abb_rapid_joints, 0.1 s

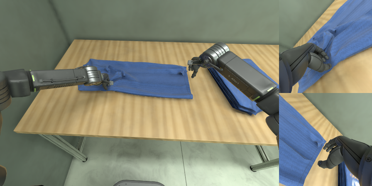R joints 60 41 -59 83 -135 67 -142, 647 -240 107, 0 0 -100, 100 -1 0, 40, tips 12 13 104, 18 66 105, 4 66 105, -10 66 102, -23 68 92. L joints 82 43 -111 88 44 -44 73, 607 212 17, 1 0 -100, -100 0 -1, 14, tips 13 -26 105, 17 -53 105, 3 -52 105, -11 -53 102, -23 -55 92. Torso joints 712. Base. Head 3 52. Camera 130 4 576, 62 3 -79, 5 -100 0
T_ROB_R: MoveAbsJ [60.3,41.2,-59.1,82.9,-135.1,66.7,-141.9], vmax, fine, tool0;
T_ROB_R: g_MoveTo 40.3;
T_ROB_R: Set_thumb [12.3,12.9,104.2];
T_ROB_R: Set_index [17.7,65.7,105.4];
T_ROB_R: Set_middle [3.5,65.8,105.3];
T_ROB_R: Set_ring [-10.4,65.6,102.0];
T_ROB_R: Set_little [-23.3,67.9,91.7];
T_ROB_L: MoveAbsJ [81.6,42.5,-110.5,88.0,43.7,-44.3,72.7], vmax, fine, tool0;
T_ROB_L: g_MoveTo 14.0;
T_ROB_L: Set_thumb [13.0,-25.9,104.5];
T_ROB_L: Set_index [17.5,-52.5,105.2];
T_ROB_L: Set_middle [3.3,-52.4,105.4];
T_ROB_L: Set_ring [-10.7,-53.3,102.4];
T_ROB_L: Set_little [-22.7,-54.6,92.1];
Set_torso [712.2];
Set_base [0.0,0.0,0.0];
Set_head [2.9,51.5];

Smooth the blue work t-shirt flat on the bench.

T_ROB_R: MoveAbsJ [60.4,41.1,-59.1,82.8,-135.0,66.7,-142.0], vmax, fine, tool0;
T_ROB_R: g_MoveTo 40.2;
T_ROB_R: Set_thumb [12.5,12.7,104.2];
T_ROB_R: Set_index [17.7,65.8,105.4];
T_ROB_R: Set_middle [3.6,66.0,105.2];
T_ROB_R: Set_little [-23.2,68.1,91.7];
T_ROB_L: MoveAbsJ [80.9,42.3,-110.6,87.2,43.2,-43.7,72.9], vmax, fine, tool0;
T_ROB_L: Set_thumb [12.5,-25.1,104.8];
T_ROB_L: Set_index [17.5,-53.3,105.4];
T_ROB_L: Set_middle [3.3,-52.4,104.8];
T_ROB_L: Set_ring [-10.6,-53.6,102.3];
T_ROB_L: Set_little [-22.6,-54.5,92.1];
Set_base [-0.1,0.0,0.0];
